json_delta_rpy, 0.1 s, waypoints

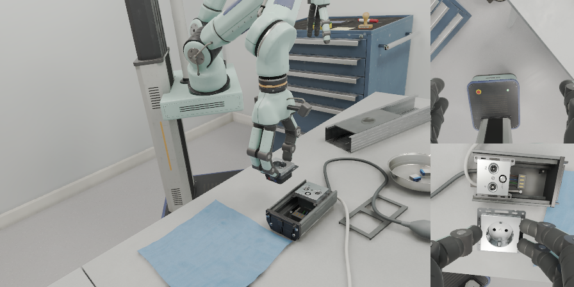R 216 -804 876, 0 1 -100, -73 -69 0, 49, tips 0 -39 176, 15 32 178, -15 32 178. L 522 -105 1027, 0 0 -100, 0 -100 0, 152, tips 0 92 177, 15 -91 178, -15 -91 178. Camera 109 -1501 1273, -4 90 -43, 99 -2 -13

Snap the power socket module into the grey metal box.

{"right": {"position": {"x": 4.1, "y": -35.2, "z": 0.0}, "rotation": {"roll": -0.2, "pitch": -0.3, "yaw": 33.2}, "grip": 0.23, "thumb": {"thumb_x": 0.0, "thumb_y": 14.6, "thumb_z": -3.7}, "index": {"index_x": 0.0, "index_y": -10.7, "index_z": -2.0}, "middle": {"middle_x": 0.0, "middle_y": -11.1, "middle_z": -3.0}}, "left": {"position": {"x": -0.1, "y": 0.5, "z": 0.3}}}
